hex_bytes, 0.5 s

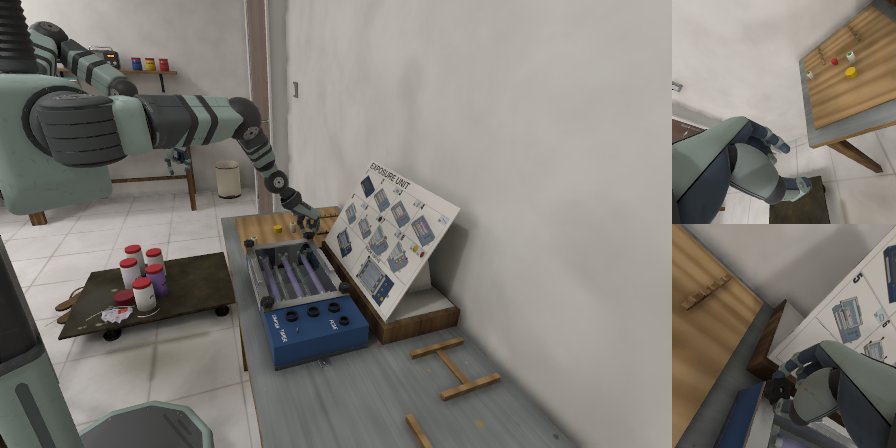R -66 486 986, 0 100 1, 100 0 9, 6, tips -1 26 102, 17 52 105, 5 38 53, -8 36 47. L -512 335 1124, 0 100 0, -63 0 -78, 23, tips 13 -15 105, 13 -64 105, 5 -37 62, -8 -34 55. Base. Camera 1376, 2 42 91, 100 -4 0

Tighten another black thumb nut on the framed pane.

7FE7FA7F0800800800E866B7699896807927886800800800800800800800800800800800800B93800800800800800800800800800800800800800800800
